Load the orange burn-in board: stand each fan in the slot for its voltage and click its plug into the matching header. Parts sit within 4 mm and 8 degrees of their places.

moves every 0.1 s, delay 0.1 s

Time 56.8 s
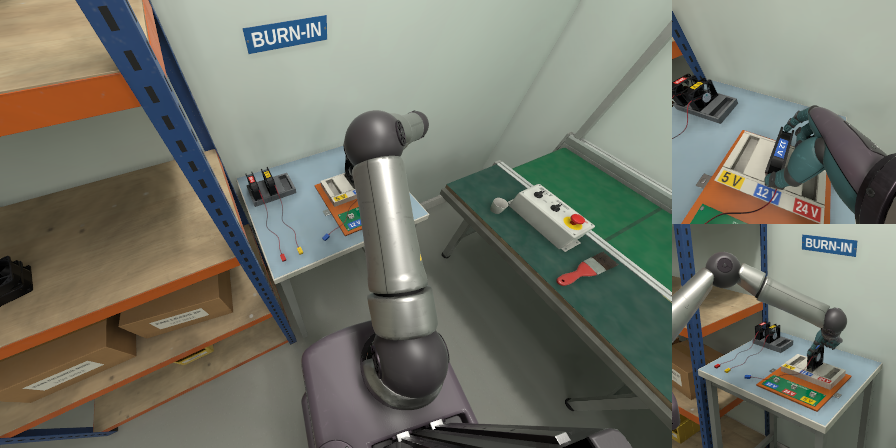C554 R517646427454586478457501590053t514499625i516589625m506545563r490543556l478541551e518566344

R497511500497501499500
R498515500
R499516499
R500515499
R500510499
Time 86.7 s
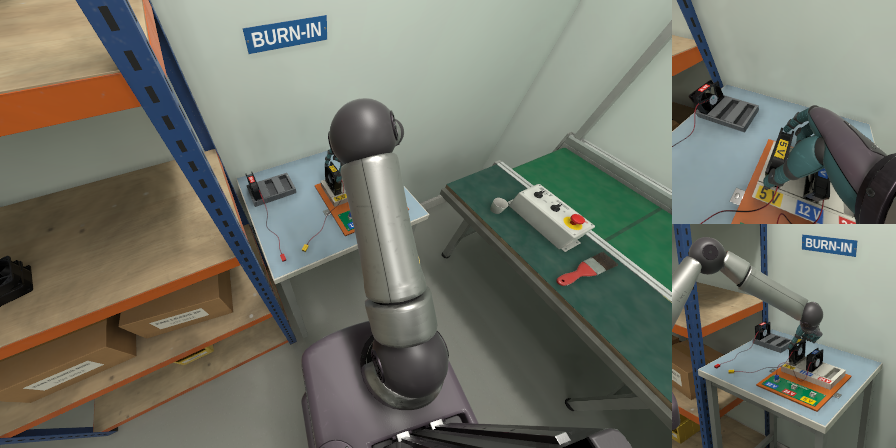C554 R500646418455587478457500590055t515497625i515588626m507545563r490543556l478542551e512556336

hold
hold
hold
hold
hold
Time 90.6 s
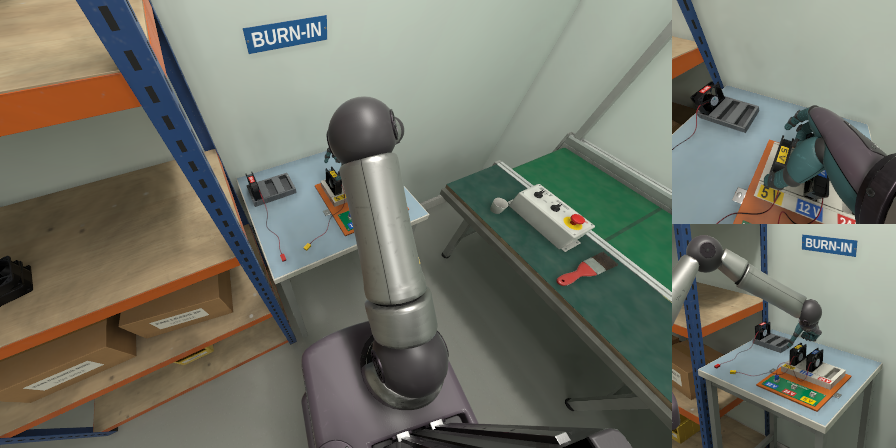C554 R498644415455587478456500590047t515503623i515587622m507543574r490540566l479539559e511553332

R485502454499488501500t500511485i501489488
R485502453499487501500t501512488i501490493
R485502452499487501500t501513493i501490498
R484503452499487502500i501494499
R484502452499487502500t500503499i500496500
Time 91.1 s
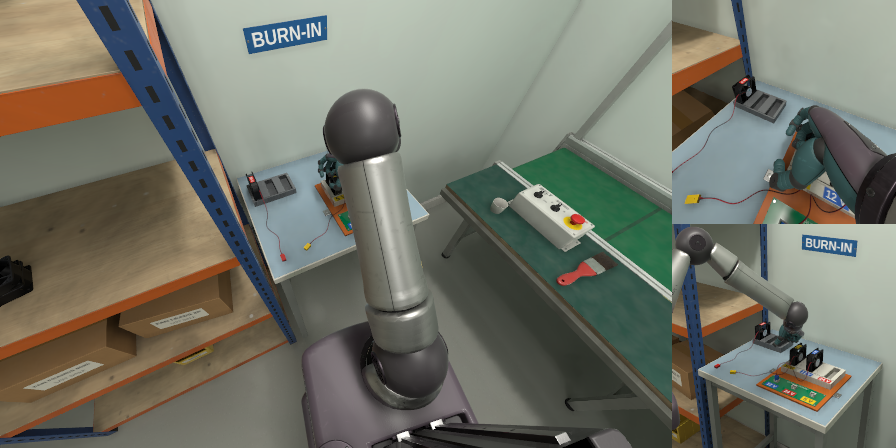C554 R492645398459586470442501582020t517521607i517570608m507543574r490540566l479539559e510548326

R484503452499487502500
R484504452499488501500t500499500i500499500
R484507453499488501500t501503500
R485512454499488501500t500499500i500499500
R486518457499488501500t500502499i500496499m500500499r500500499
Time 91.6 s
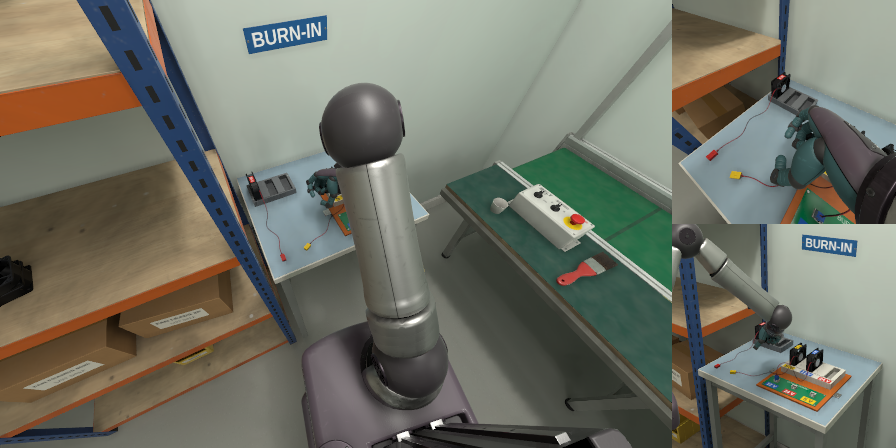C554 R486647379463585462430500571016t517524607i517568608m507543574r490540566l479539559e509544321

R487525460499489501500i500499499r499500500
R489532465500491501500t500505499i500497499m500500498r500500499l500500499
R491538470500492501500t500501501i499502501m500500501r500500501l500500501
R492541475500494501500t500500501l500500501
R494540481500495501500
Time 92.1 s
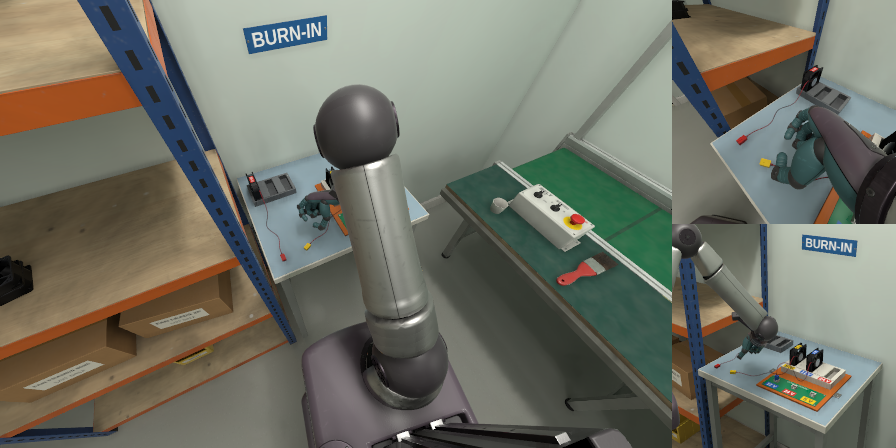C554 R481658365467584457421500561013t517527606i517566608m507543574r490540566l479539559e507547324

R496535485i500501500
R498524491500498500500
hold
hold
hold
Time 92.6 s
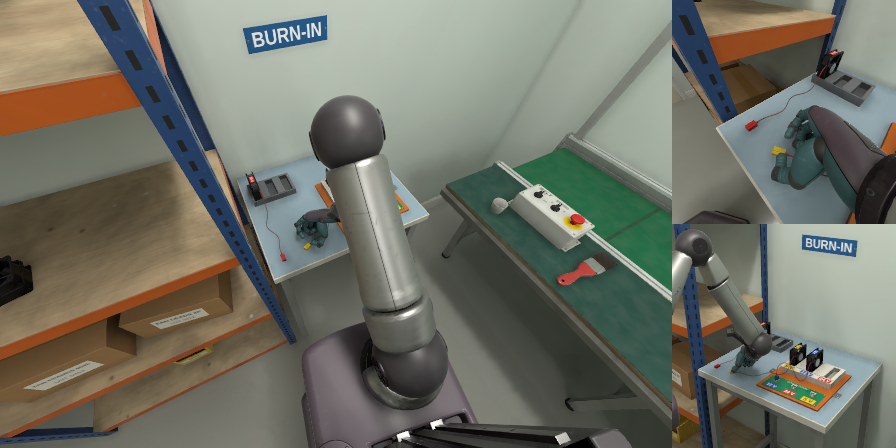C554 R480669361468584456419500558014t517526607i517568608m507543575r490540566l478539560e506552329

R501500499
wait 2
R502506499
R502513500
R502517500
R502516500
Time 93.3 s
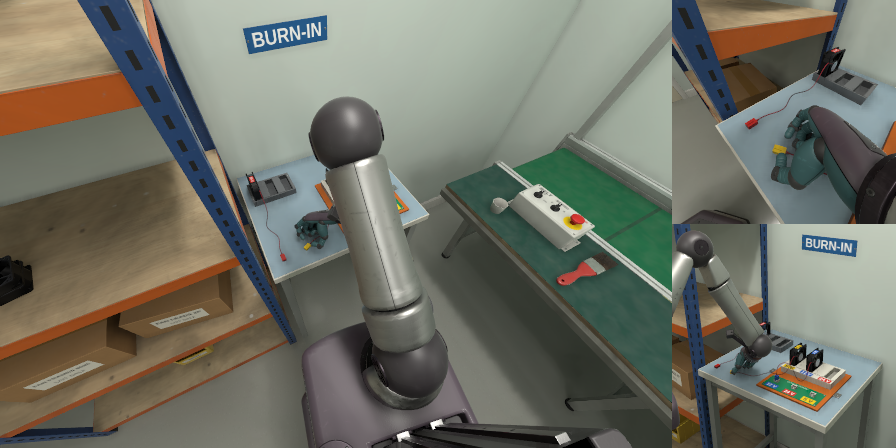C554 R480671361468584456418500558014t517526607i517568608m507543575r490540566l478539560e505553330

R501511499
hold
hold
R501500499
hold
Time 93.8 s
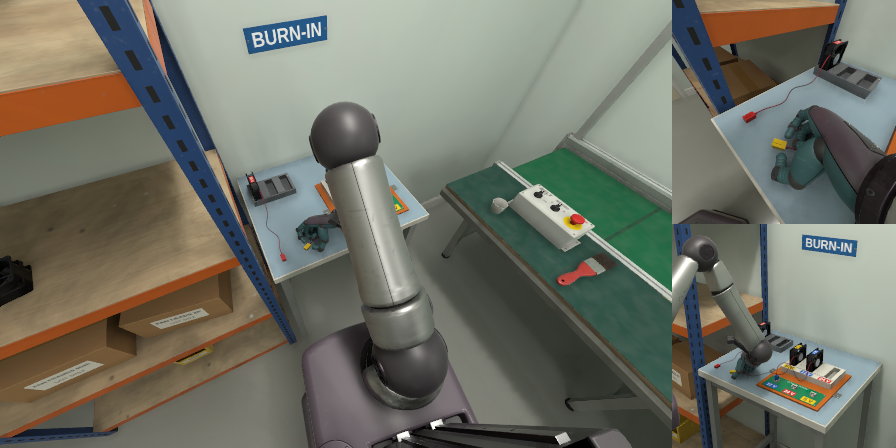C554 R480675361468584456418500558014t517526606i517568608m507543575r490540566l478539560e505556333

hold
Rt501505500i501495500
hold
Ri500495500
Rt500502500i500495500
Ri500495500
Rt500502500i501495500
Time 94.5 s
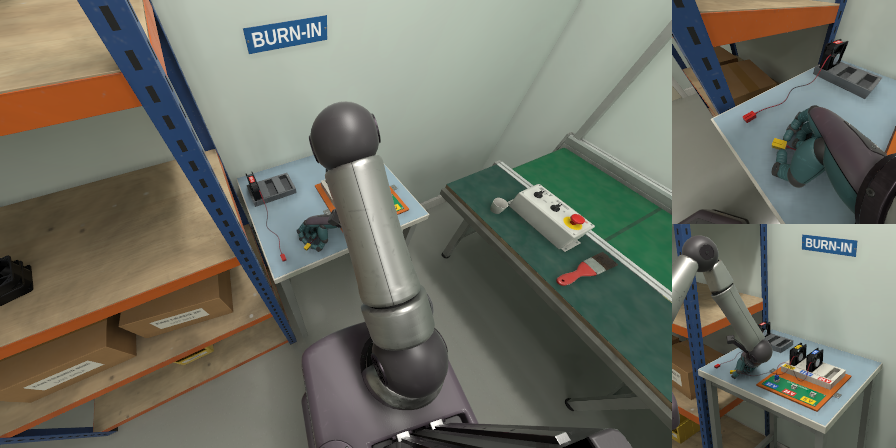C554 R480675361468584456418500558005t518532607i518560608m507543575r490540566l478539560e505556333

Rt500503500i501495500
Ri500499500
Rt500501498i500498498m500500499r500500499l500500499
Rt500503498i501496497m500500497r500500497l501500497
R501496499
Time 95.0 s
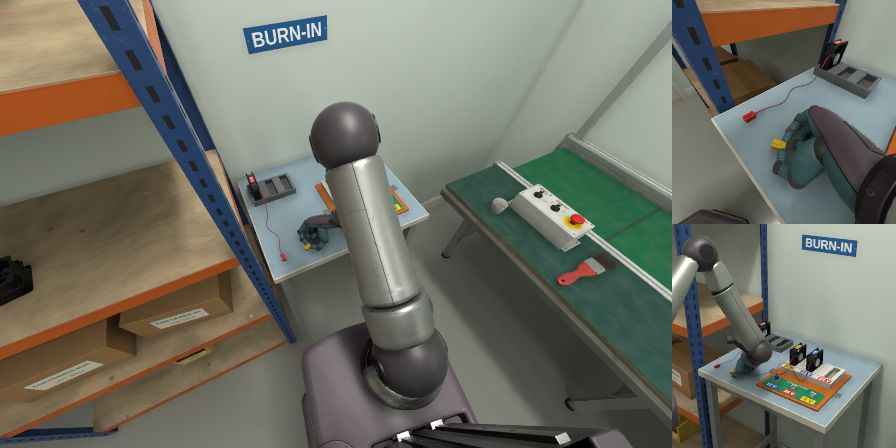C554 R480675361468584456418500558003t518533606i519557608m507543573r490540565l479539559e505556333

R501488499m500500497r500500497l501501497
R501481499t500501499i500497499m500500497r500500497l500500498
R500477500m500500497l500500498
R500480500m500500497r500501498l500501498
Rt500501500l500501499
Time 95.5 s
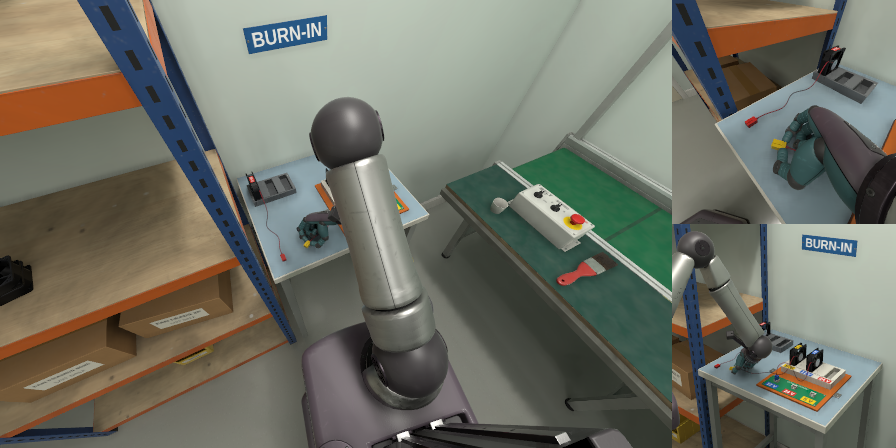C554 R480670361468584456418500558002t518533606i518558608m507543569r490540561l479539555e506553330

R501493499
hold
hold
hold
hold
R507497503504498500500t500502499
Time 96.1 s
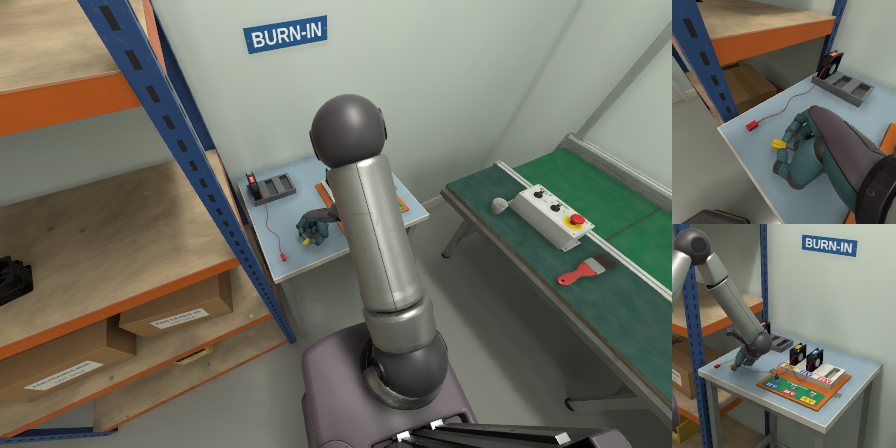C554 R480668361468584456418500558002t518533607i518558608m507543568r490541560l479540554e506551328

R513495506509495499500i501496498m500501500
R522491510514492499500m500501499r499501499l500500499
R527489513518490499500
R532488515521489499500
R534488516523489499500
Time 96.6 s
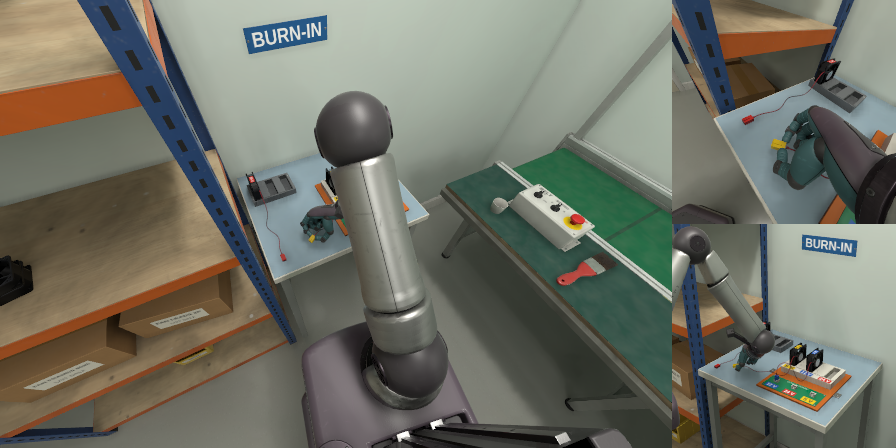C554 R486666364472590466414493551003t518533607i519557608m507544567r490542560l478540554e509548327

R534488516523488499500
R534488515523488498500
R535488515523488498500
R535488515523488498500
R535489516523488499500
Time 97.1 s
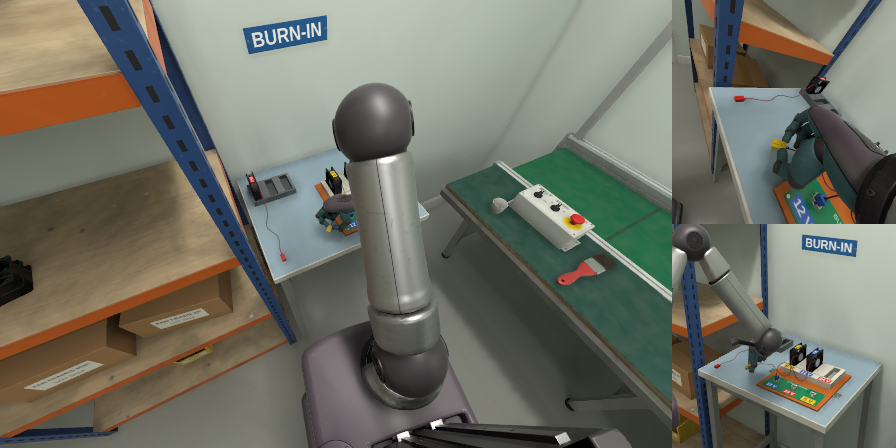C554 R499661372478597491407482532003t518533607i519557608m507544567r490542559l478540554e515545325

R534489516523488499500
R535491516523489499500
R535492516523489499500
R535494517523488498500
R534496517523488498500
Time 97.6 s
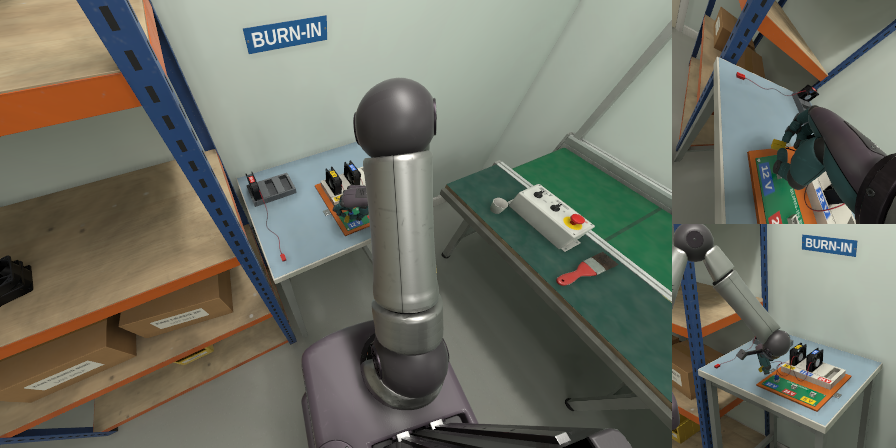C554 R513658379478596518403476511003t518533607i519557608m507544567r490542559l478540554e522545326

R534498517523488498500
R534498518523488499500
R534500518523488499500
R534502519523488499500
R534503519523488499500
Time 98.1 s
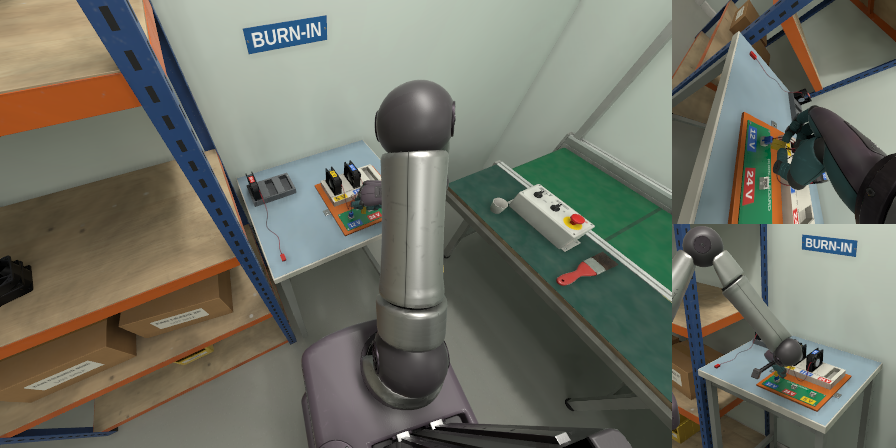C554 R525657387475587542403478488003t518533607i519557608m507544567r490542559l478540554e530549331

R534504519523489499500
R534505519523489498500
R534506519523489498500
R534506519523488498500
R533507520523488499500
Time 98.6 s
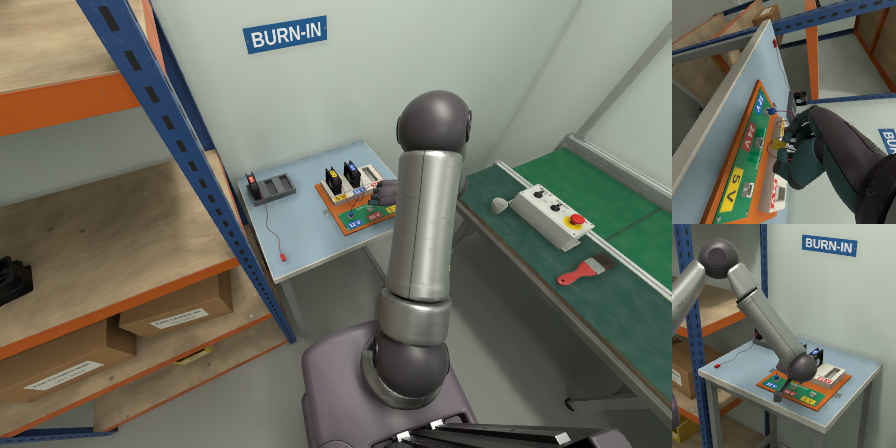C554 R537658395470573561406486470003t518533607i519557608m507544567r490542559l478540554e538554336

R529509520521490499500
R522512520517492499500
R513514518512495499500
R504515514
R500511509
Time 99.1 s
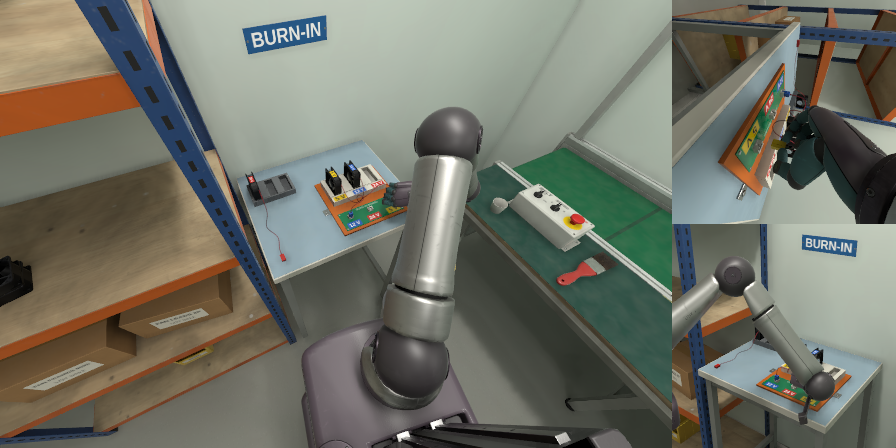C554 R547662404462556573411498455003t518533607i519557608m507544567r490542559l478540554e548565343

R499506504501499500500
hold
hold
hold
hold
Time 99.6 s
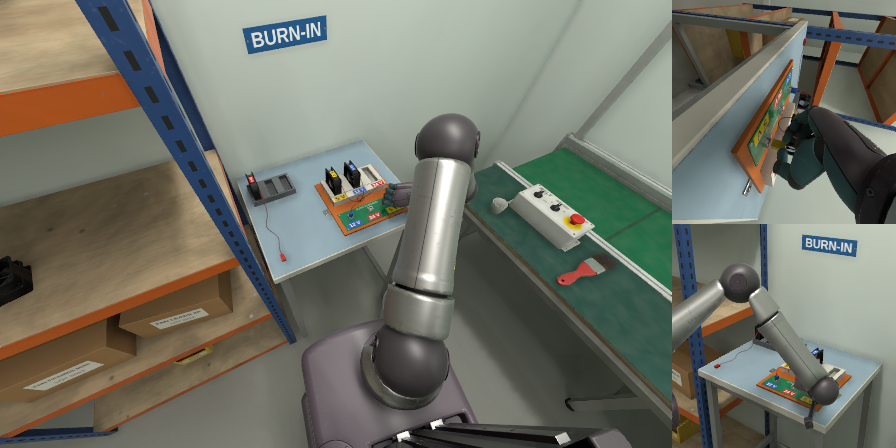C554 R547664406461555574411498454003t518533607i519557608m507544567r490542559l478540554e548567344

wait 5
R499499499
hold
hold
R498500499499500501500
R498501498
R498503498499501502500
R499504499499501501500
R500504499
R500504499
